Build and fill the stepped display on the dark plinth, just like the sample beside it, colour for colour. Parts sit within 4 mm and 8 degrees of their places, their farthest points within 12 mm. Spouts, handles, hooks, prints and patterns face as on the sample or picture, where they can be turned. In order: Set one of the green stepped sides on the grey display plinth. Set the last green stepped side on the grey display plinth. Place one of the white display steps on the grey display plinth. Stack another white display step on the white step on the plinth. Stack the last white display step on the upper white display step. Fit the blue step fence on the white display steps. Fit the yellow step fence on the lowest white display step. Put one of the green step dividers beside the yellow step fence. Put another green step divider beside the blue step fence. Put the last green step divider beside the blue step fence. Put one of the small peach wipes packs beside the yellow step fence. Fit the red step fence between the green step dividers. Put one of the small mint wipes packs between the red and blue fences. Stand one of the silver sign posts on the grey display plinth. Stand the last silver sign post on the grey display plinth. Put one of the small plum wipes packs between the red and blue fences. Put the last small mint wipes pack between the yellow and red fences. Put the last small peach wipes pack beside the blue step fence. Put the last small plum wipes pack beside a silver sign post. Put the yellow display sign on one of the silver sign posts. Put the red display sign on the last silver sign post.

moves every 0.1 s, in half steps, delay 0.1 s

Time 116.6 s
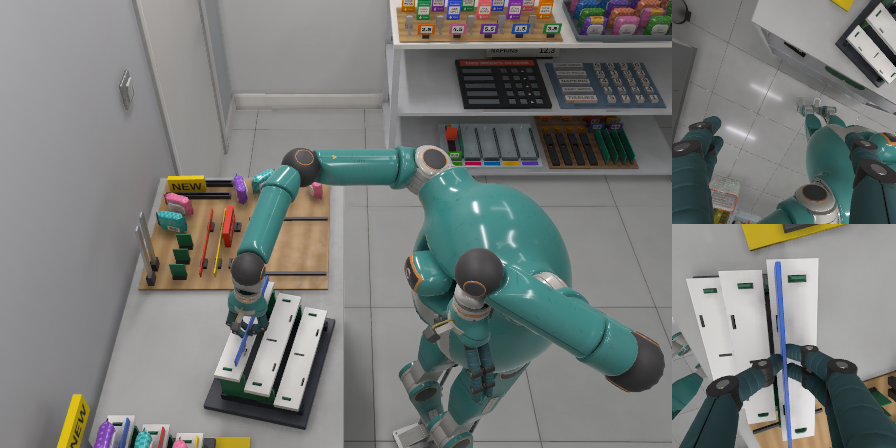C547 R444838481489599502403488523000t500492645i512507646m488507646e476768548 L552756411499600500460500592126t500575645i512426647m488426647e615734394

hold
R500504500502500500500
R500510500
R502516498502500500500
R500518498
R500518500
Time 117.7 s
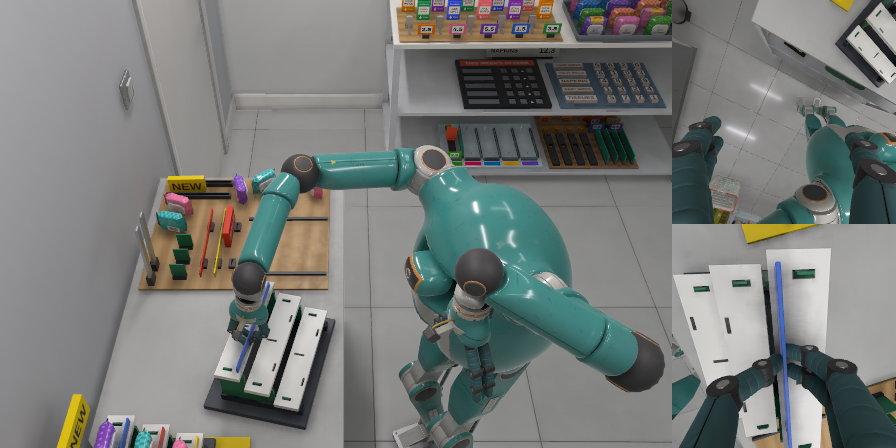C547 R444844480489599504403488522000t500492645i512507646m488507646e476772547 L552756411499600500460500592126t500575645i512426647m488426647e615734394

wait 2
Rt500515492i500487494m500488494
Rt500500501i500499500m500499500
Rt500499500i500501500m500501500
Rt500498500i500503500m500503500
Rt500497499i500503499m500503499
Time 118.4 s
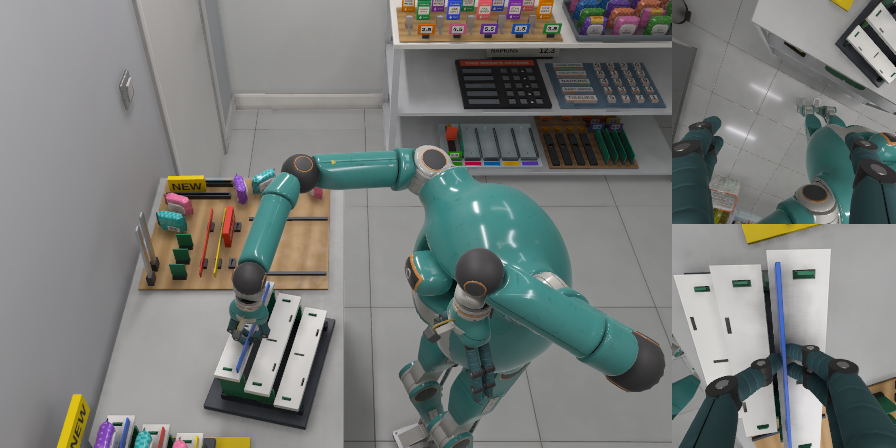C547 R444844480489599504403488522002t500490646i512509647m488509647e476772547 L552756411499600500460500592126t500575645i512426647m488426647e615734394

Rt500495500i500505500m500505500
Rt500495500
hold
R500494500t500499500
R500484500
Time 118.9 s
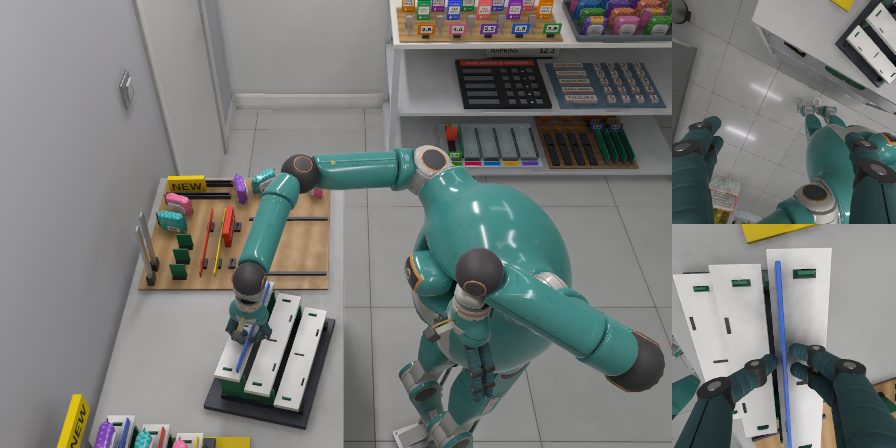C547 R444845480489599504403488522012t500485645i512514647m488514646e476772547 L552756411499600500460500592126t500575645i512426647m488426647e615734394

R499470504t500499500i500502500m500501500
R496458511
R491456531m500501500
R482464557500496502500e499472551
R472478586500494502500e497476577
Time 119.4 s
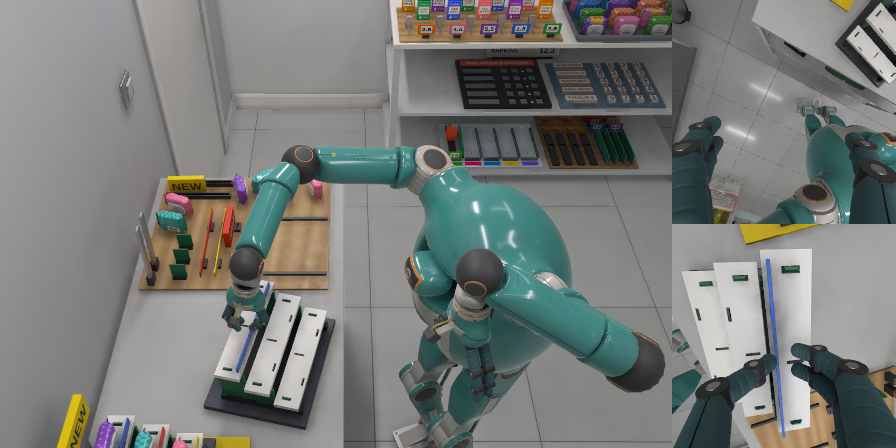C547 R443835485489599504403488522015t500484645i512516647m488515647e476768551 L552756411499600500460500592126t500575645i512426647m488426647e615734394

R466494606500494502500e498490593
R462512615500494502500e501502598
R461514617500492502500e507502597
R463524617500492502500e510510590
R462530613500494502500e514514583
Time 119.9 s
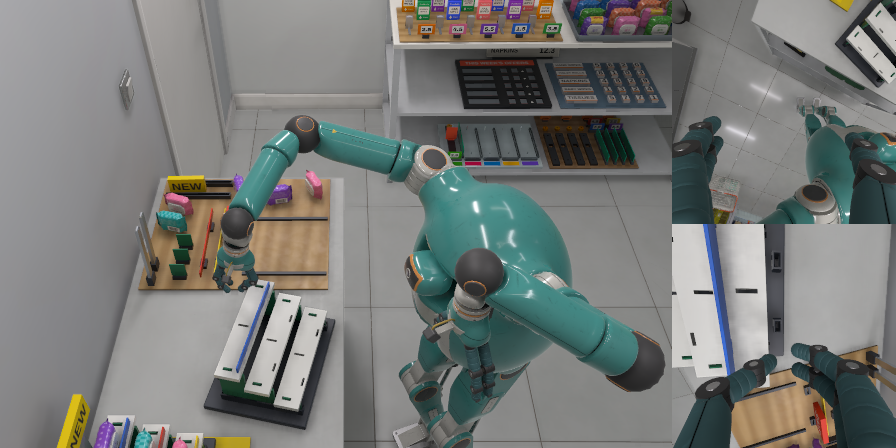C547 R433836515486599503402486515015t500484645i512516647m488515647e477765575 L552756411499600500460500592126t500575645i512426647m488426647e615734394

R461534611500494502500e517514576
R463546611500494502500e517520568
R465552608500494502500e518522562
R464546606501492504500
R467554608500492502500
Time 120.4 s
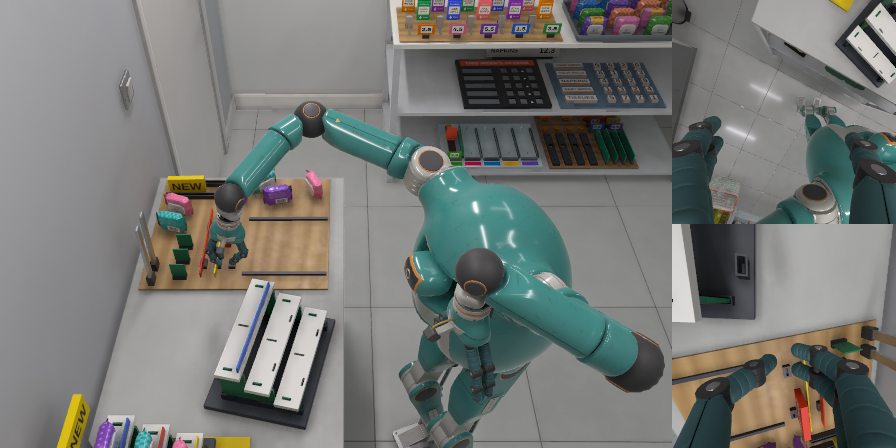C547 R423847546484599502402484509015t500484645i512516647m488515647e481770596 L552755411499600500460500592126t500575645i512426647m488426647e615734394

R464554606500494502500
R464554606500494502500
R466554606499494504500
R470550595499494504500e509522521
R474548577
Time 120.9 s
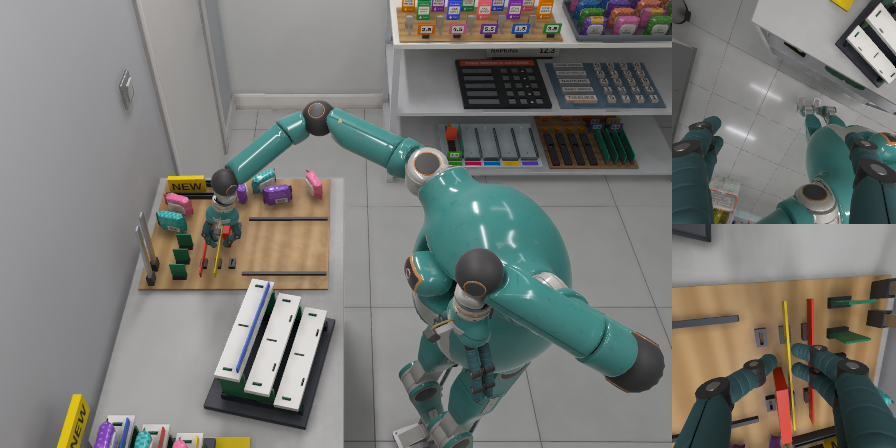C547 R414862575482598500402482503015t500484645i512516647m488515647e486778607 L552756411499600500460500592126t500575645i512426647m488426647e615734394

R481540551500498502500
R492532526
R496516509500498500500
R498506502
hold
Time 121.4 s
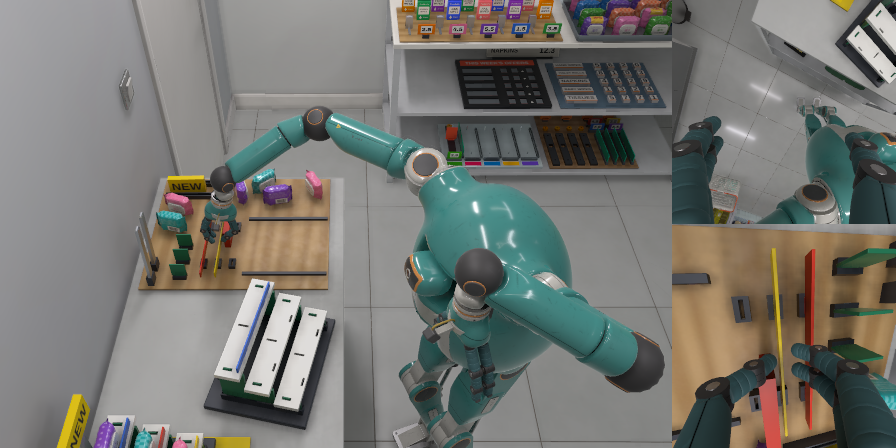C547 R410870585481598500402481501015t500484645i512516647m488515647e486783608 L552756411499600500460500592126t500575645i512426647m488426647e615734394

hold
R500506498
R500514500
R500526500
R500530500
R500526500
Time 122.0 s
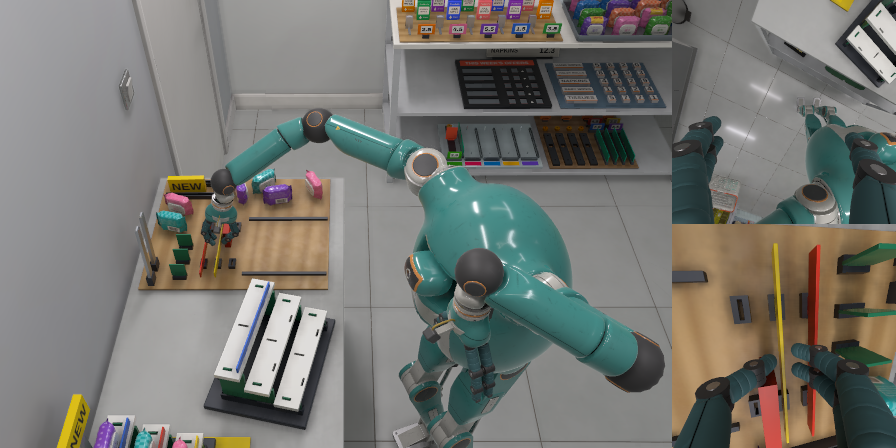C547 R410874585481598500402481501015t500484645i512516647m488515647e485785608 L552756411499600500460500592126t500575645i512426647m488426647e615734394

R500518500
R500510500
hold
hold
Rt500503500i500495500m500496500
Rt500504500m500495500
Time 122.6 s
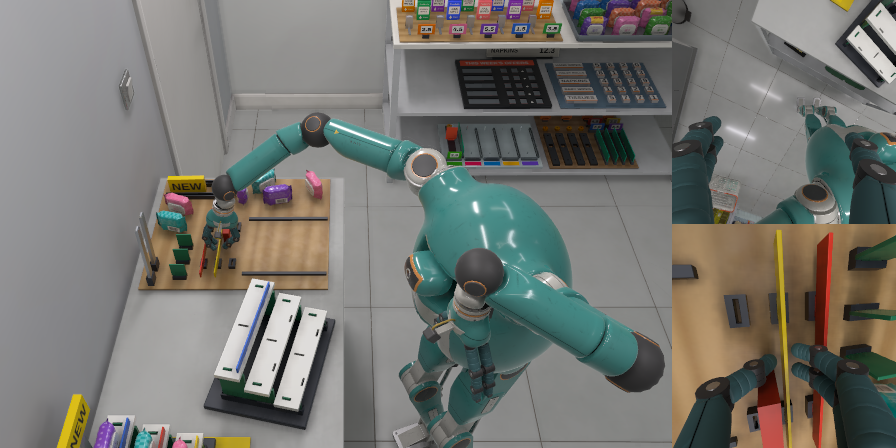C547 R410878585481598500402481501015t500484645i512516647m488515647e485787607 L552756411499600500460500592126t500575645i512426647m488426647e615734394

Rt500504500i500494500m500495500
Rt500504500i500494500m500495500
Rt500504500i500494500m500495500
Rt500504501i500494500m500495500
Rt500504498i500495498m500496498
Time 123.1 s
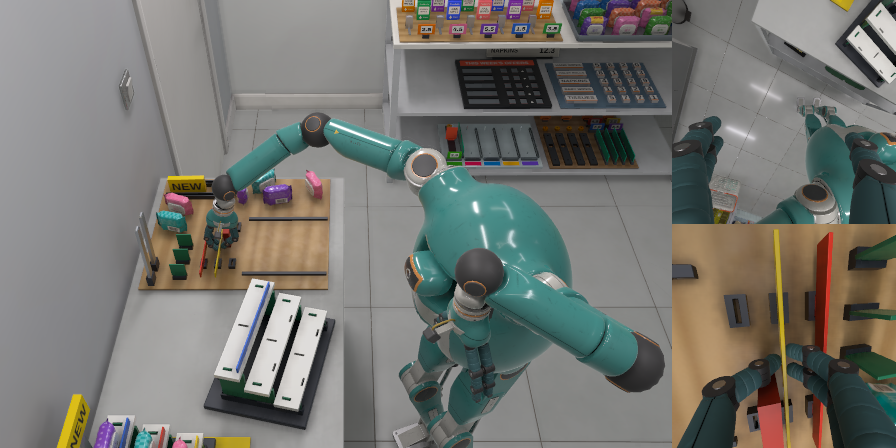C547 R410878585481598500402481501003t500489645i512508647m488509647e485787607 L552756411499600500460500592126t500575645i512426647m488426647e615734394

Rt500515492i500487493m500488494
Rt500526484i500479488m500480489
Rt500528482i500477487m500478488
R500496500t500528482i500476487m500478488
R500488500
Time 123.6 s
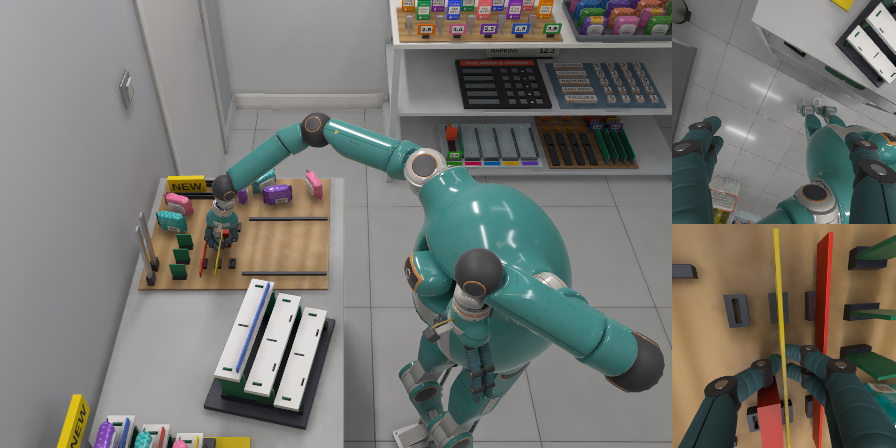C547 R410878585481598500402481501000t500492644i512506647m488507646e485787607 L552756411499600500460500592126t500575645i512426647m488426647e615734394

R500478500t500527483
R500460500
R502442498
R501430496e510460508
R504428491500502500500
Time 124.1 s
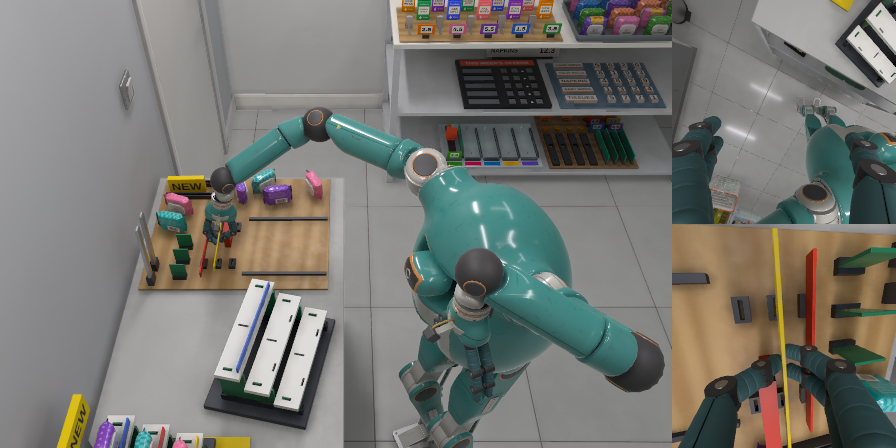C547 R410869585481598500402481501000t500492644i512506646m488507646e486783609 L552756411499600500460500592126t500575645i512426647m488426647e615734394

R508436480
R511454467500504500500
R509470465500504500500
R508484470500504500500
R504494483
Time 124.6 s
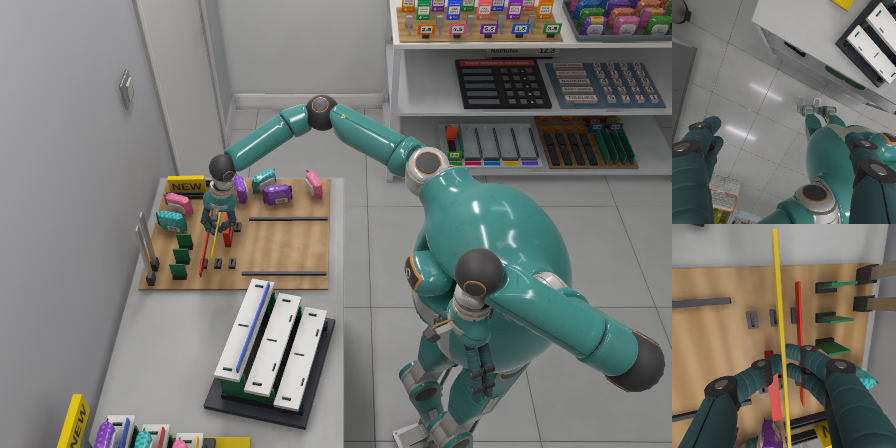C547 R412854579480598500402480504000t500492644i512506646m488507646e488775610 L552756411499600500460500592126t500575645i512426647m488426647e615734394

hold
hold
R500500500
hold
B498498504
B494493512
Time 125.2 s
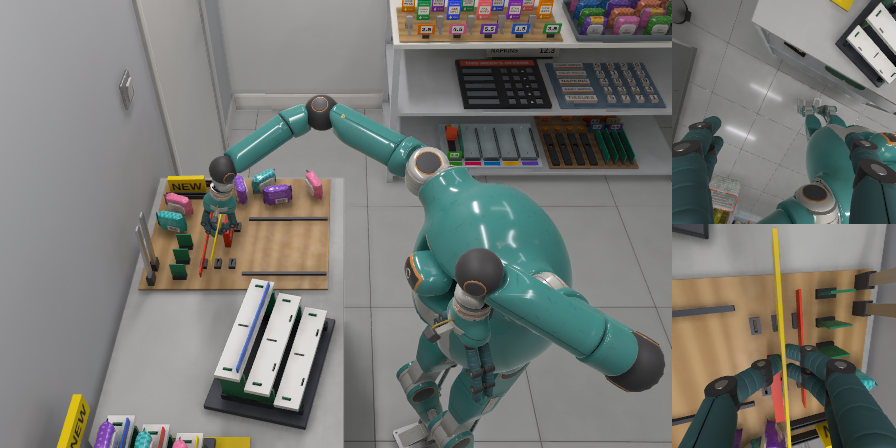C547 R413854576480598501402480504000t500492644i512506646m488507646e488775609 L552756411499600500460500592126t500575645i512426647m488426647e615734394

B490488521
B487483529
B483479536
B480475542
B478472548
